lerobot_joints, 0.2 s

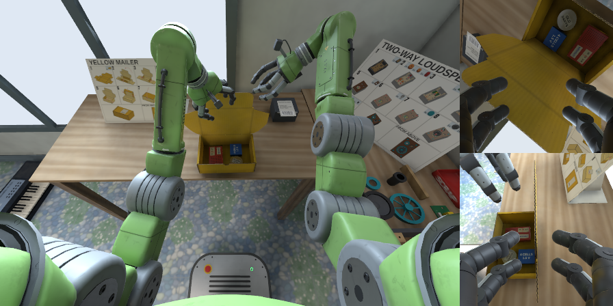R joints 8 46 55 14 115 -151 75, 641 -99 309, -3 73 -68, 100 3 -1, 36, tips 19 -26 147, 18 26 147, -18 25 147, -18 -26 147. L joints -13 3 88 47 73 -148 22, 570 39 293, 36 -28 -89, -44 79 -43, 65, tips 19 41 147, 18 -40 147, -18 -40 147, -18 40 147. Torso joints 654. Base. Head 0 55. Camera 106 -1 690, 57 0 -82, 0 -100 0
{"right_j1.pos": 8.5, "right_j2.pos": 45.9, "right_j3.pos": 54.7, "right_j4.pos": 13.7, "right_j5.pos": 114.5, "right_j6.pos": -151.0, "right_j7.pos": 75.1, "right_grip.pos": 28, "right_thumb_x.pos": 18.7, "right_thumb_y.pos": -25.9, "right_thumb_z.pos": 146.8, "right_index_x.pos": 18.4, "right_index_y.pos": 25.8, "right_index_z.pos": 146.8, "right_middle_x.pos": -18.4, "right_middle_y.pos": 25.5, "right_middle_z.pos": 146.5, "right_ring_x.pos": -18.4, "right_ring_y.pos": -26.2, "right_ring_z.pos": 146.6, "left_j1.pos": -12.5, "left_j2.pos": 3.1, "left_j3.pos": 88.3, "left_j4.pos": 47.2, "left_j5.pos": 72.8, "left_j6.pos": -148.5, "left_j7.pos": 21.9, "left_grip.pos": 51, "left_thumb_x.pos": 18.5, "left_thumb_y.pos": 40.5, "left_thumb_z.pos": 146.6, "left_index_x.pos": 18.4, "left_index_y.pos": -40.3, "left_index_z.pos": 146.6, "left_middle_x.pos": -18.4, "left_middle_y.pos": -40.4, "left_middle_z.pos": 146.7, "left_ring_x.pos": -18.4, "left_ring_y.pos": 40.3, "left_ring_z.pos": 146.7, "t1.pos": 654.1, "forward.pos": 0.0, "left.pos": 0.0, "turn_left.pos": 0.0, "pan.pos": 0.1, "tilt.pos": 55.1}

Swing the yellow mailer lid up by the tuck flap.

{"right_j1.pos": 8.5, "right_j2.pos": 45.5, "right_j3.pos": 54.7, "right_j4.pos": 14.1, "right_j5.pos": 114.3, "right_j6.pos": -150.7, "right_j7.pos": 74.8, "right_grip.pos": 28, "right_thumb_x.pos": 18.6, "right_thumb_y.pos": -25.8, "right_thumb_z.pos": 147.1, "right_index_x.pos": 18.4, "right_index_y.pos": 26.3, "right_index_z.pos": 147.0, "right_middle_x.pos": -18.4, "right_middle_y.pos": 25.8, "right_middle_z.pos": 147.1, "right_ring_x.pos": -18.4, "right_ring_y.pos": -25.6, "right_ring_z.pos": 146.8, "left_j1.pos": -4.1, "left_j2.pos": 10.3, "left_j3.pos": 92.0, "left_j4.pos": 32.6, "left_j5.pos": 84.9, "left_j6.pos": -146.5, "left_j7.pos": 35.6, "left_grip.pos": 51, "left_thumb_x.pos": 19.0, "left_thumb_y.pos": 39.9, "left_thumb_z.pos": 146.2, "left_index_x.pos": 18.4, "left_index_y.pos": -41.1, "left_index_z.pos": 147.0, "left_middle_x.pos": -18.4, "left_middle_y.pos": -40.5, "left_middle_z.pos": 146.1, "left_ring_x.pos": -18.4, "left_ring_y.pos": 40.2, "left_ring_z.pos": 147.0, "t1.pos": 655.3, "forward.pos": -0.1, "left.pos": -0.1, "turn_left.pos": 0.0, "pan.pos": 0.1, "tilt.pos": 55.1}
